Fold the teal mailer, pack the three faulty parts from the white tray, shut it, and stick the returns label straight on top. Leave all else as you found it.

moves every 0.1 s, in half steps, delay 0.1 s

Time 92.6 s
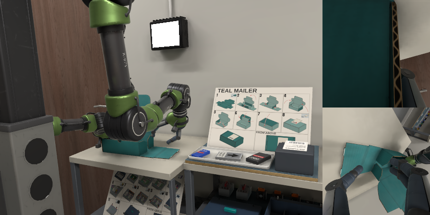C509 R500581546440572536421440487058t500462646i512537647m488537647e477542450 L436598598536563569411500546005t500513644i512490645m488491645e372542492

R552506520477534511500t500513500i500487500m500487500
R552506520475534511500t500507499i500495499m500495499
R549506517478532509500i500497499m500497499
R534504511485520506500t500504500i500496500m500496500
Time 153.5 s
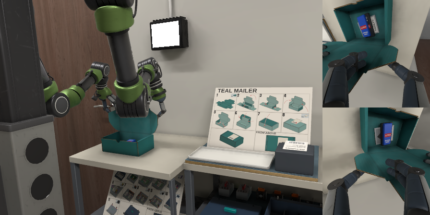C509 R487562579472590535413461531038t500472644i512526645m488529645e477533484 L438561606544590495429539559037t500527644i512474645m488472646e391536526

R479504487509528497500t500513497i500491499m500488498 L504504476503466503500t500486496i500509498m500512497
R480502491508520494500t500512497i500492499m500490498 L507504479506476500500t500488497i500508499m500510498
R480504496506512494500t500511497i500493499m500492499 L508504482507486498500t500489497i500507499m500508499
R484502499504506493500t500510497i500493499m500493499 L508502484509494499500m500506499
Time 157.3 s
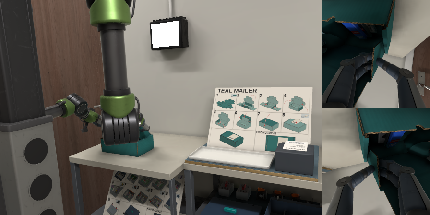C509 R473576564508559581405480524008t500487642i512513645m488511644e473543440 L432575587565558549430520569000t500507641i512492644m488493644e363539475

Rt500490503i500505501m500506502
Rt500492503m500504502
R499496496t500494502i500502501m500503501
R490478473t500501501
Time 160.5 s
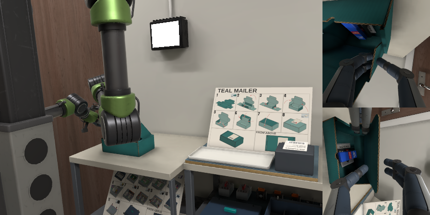C509 R453557561520538590508407537036t500473646i512526647m488526647e474543440 L432576587565558548431520569001t500509642i512491644m488490645e363539475

L482474471t500508502i500493501m500493501
L473464461t500510503i500493501m500493501
L470464465497500501500t500507503i500494502
Ri500498499 L468472489486502504500t500504502m500496501
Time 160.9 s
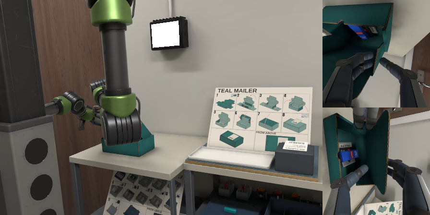C509 R454559561520538590508407537037t500473646i512527647m488526647e474543439 L429571582565559548431520569017t500518644i512484645m488484645e361538471

L467484516473504510500
L468490538465506511500i500499500
Ri500498499 L469494542462508513500t500503500i500496500m500496500
L473494544460510512500
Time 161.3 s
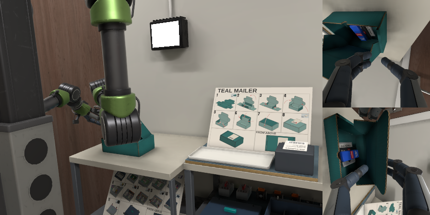C509 R454559561520538590508407537037t500473646i512527647m488526647e474543439 L423569585563569536431528567022t500520645i512481646m488481646e366539473

Ri500497499 L479494544464514513500t500503500m500497500
L494494549473522510500
R497500495500502500500t500503500i500499500m500497500 L507494553485532506500
R491512484495506503500t500506498i500496499m500496499 L518496559491540501500
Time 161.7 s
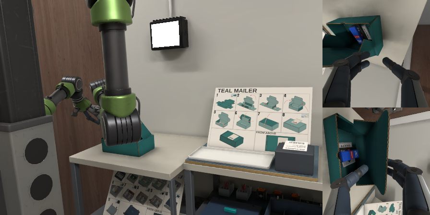C509 R454559562520538590508407537037t500473646i512527646m488526647e474543439 L420568593560578515436537567028t500523645i512478647m488478646e375542491

R482526471488512504500t500513496i500490498m500490498 L526498560494542500500t500504500i500496500m500497500
R477536463484514505500t500518493i500484496m500486496 L536500550496542501500
R475540460482516504500t500513496i500488497m500489497 L548504533496542501500t500504500i500496500m500496500
R478540465479516506500t500491504i500503502m500506502 L565510507496540501500t500504500i500496500m500495500
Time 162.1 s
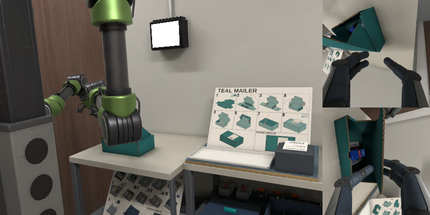C509 R451564557525545586513411543012t500488641i512518645m488516644e474543440 L426569603561579495455540580034t500526645i512475647m488475646e379542509

R481542468476516509500t500490506i500505503m500506503 L578518486496540499500t500504500i500496500
R482542473473514510500t500494503i500502501m500502501 L591524469496540499500t500505500i500494500m500494500
R484544473473514510500t500506498i500494498m500493498 L597526461496540499500i500496500m500496500
R486546480473516510500t500512495i500489496m500488496 L601526456496540501500t500506500i500494500m500494500
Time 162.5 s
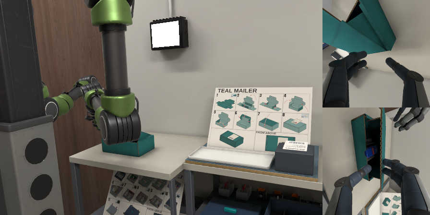C509 R448572551530558575522419554023t500481645i512522647m488521647e473543442 L440572601558578477477542588044t500531646i512470647m488470646e383540518

R489546484475516513500i500490497 L601528456496540499500t500504500i500496500m500496500
R489546488475516513500t500505499i500494499m500493499 L601528456496540499500t500508500i500492500m500492500
R489544488477514513500t500490505i500505503m500505503 L597528457496538499500
R493530489482510509500t500488505i500506503m500506503 L577528460498530499500
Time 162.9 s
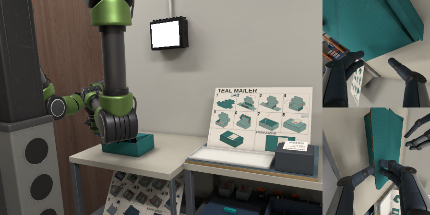C509 R445581549533571562533430563008t500489642i512514645m488514645e470542447 L458578593550577461500545589057t500538646i512463647m488464646e389538522

Rt500488504i500506503m500506502 L551530467498520499500
Rt500496501i500502501m500504501 L524532472
Rt500501499 L505532479500504500500
R500500500i500499499m500501500 L497522484
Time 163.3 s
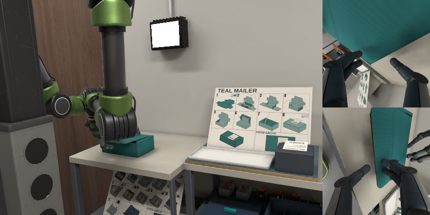C509 R445584548532576557537435566025t500478647i512520647m488520647e469542450 L467583587545577454511546588063t500541645i512460647m488461646e394537524

Rm500498499
hold
Ri500498499
hold
R499500496
R492500485495500503500 L496500492
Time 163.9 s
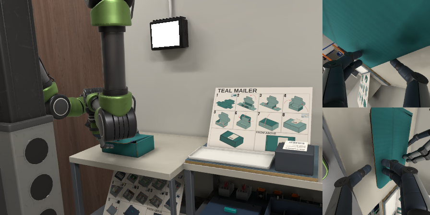C509 R445584548532576557537435566022t500480645i512519646m488520647e469542450 L467586586545577454511546588063t500541645i512460647m488461646e393537523

R487504475492500506500i500498500 L494500487
R484520472489500507500
R487538477489500507500
R492556485
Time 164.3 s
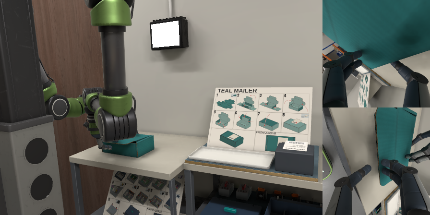C509 R443585545530579554539438568022t500480645i512519647m488519647e470542449 L466586585545577454511546588063t500541645i512460647m488461646e392538522

R496564492 L501498498497500501500
R499550496 L501494503488496504500
R501528498i500497499m500497499 L504494506478494509500i500502500
R506500506503500499500i500499500m500498500 L507490511470492513500
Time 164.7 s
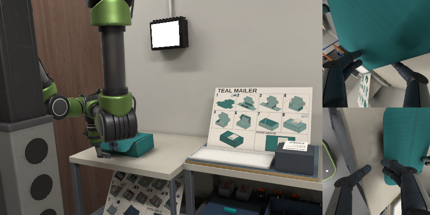C509 R442595543529581551540441570022t500480645i512518647m488520647e470542449 L466585584544576453510548587064t500541645i512459647m488461646e393537523

R510484514507500498500i500501500 L505488510468492514500t500500499i500504500m500504500
R513474519510500495500 L505488510468490514500t500496500i500503500m500503500
R513472523510500495500i500503501m500502501 L504488508468492514500t500486498i500509499m500509499
R514470528510500495500i500505502m500504502 L503490505466492514500t500474496i500515498m500515498
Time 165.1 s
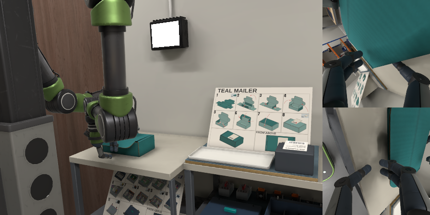C509 R443594544530579554539438568018t500480645i512514645m488515646e470542448 L467584587541570441501564577066t500545645i512462647m488463646e398533532

R518470534510500495500i500508502m500506502 L503490503465492516500t500467493i500519496m500519496
R523472539510500495500i500510503m500509503 L502492501465490516500t500473494i500512497m500513497
R524472542510500495500i500511503m500510503 L504490501470492515500t500506502i500490502m500489502
R525474544511500493500m500508502 L500492500483496507500t500517504
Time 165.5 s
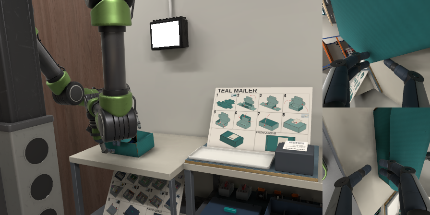C509 R446589550533574558537433565018t500480645i512516646m488515646e469542450 L468582589539560430491578562025t500522641i512479643m488480643e404526543

R523474544510500495500i500507501m500506501 L499494496499500502500t500520505m500486503
R517484531508500496500i500505501 Lt500513502
R508490515 L498500493504502499500t500508501
Ri500502500m500501500
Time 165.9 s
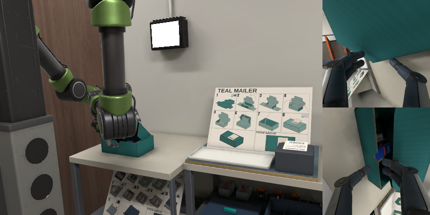C509 R450585557535570562535429561024t500480645i512522647m488521648e468542453 L468581589538557427488581557058t500540646i512465647m488465647e405524545

Ri500501500 Lt500501500
R502498501i500501500m500500499 Lt500499500
Ri500499500m500499499 Lt500497500
Rt500498500i500503500m500502499 Lt500499499i500503499m500503499
R501504498506500496500i500503500m500502500 L497500495507502498500t500486497i500511498m500511498
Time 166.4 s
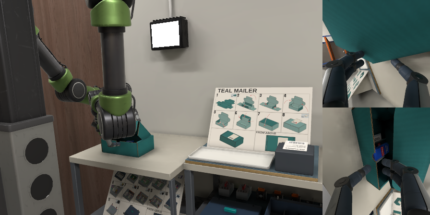C509 R450585558535569563534428560024t500480645i512521647m488521647e468542453 L468581589538557427489581558061t500543646i512465647m488465647e405524545

R499508497513500492500t500498500m500501500 L497500491515504494500t500476494i500518496m500518496
L496502488522506492500t500475494
R499502497508500496500 L494504485523508493500t500485497i500509498m500505499
R502502501510500495500m500502501 L494506485528508492500t500498501i500508500m500503501
